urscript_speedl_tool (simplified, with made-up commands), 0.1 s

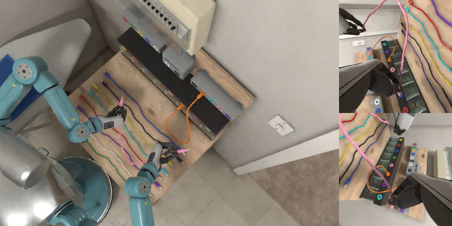R 21 1249 153, 78 61 15, -17 -2 98, 0, tips 14 39 125, 16 56 126, 7 44 69. L -204 1325 343, 14 59 79, -98 -1 18, 0, tips 14 -39 125, 16 -56 126, 7 -44 68. Base. Camera 1486, 0 97 24, 100 0 0

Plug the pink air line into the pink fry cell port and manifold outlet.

right: speedl(in_tool([-0.109, 0.016, -0.033, -0.57, -0.01, -0.49]), a=5)
right: rq_move(255)
right: set_thumb([0.000, 0.000, 0.000])
right: set_index([0.000, 0.000, 0.000])
right: set_middle([0.000, 0.000, 0.000])
left: speedl(in_tool([0.088, -0.166, -0.042, 0.55, -0.01, 0.47]), a=5)
left: rq_move(254)
left: set_thumb([0.000, 0.000, 0.000])
left: set_index([0.000, 0.000, 0.000])
left: set_middle([0.000, 0.000, 0.000])
set_base([0.000, 0.000, 0.00])
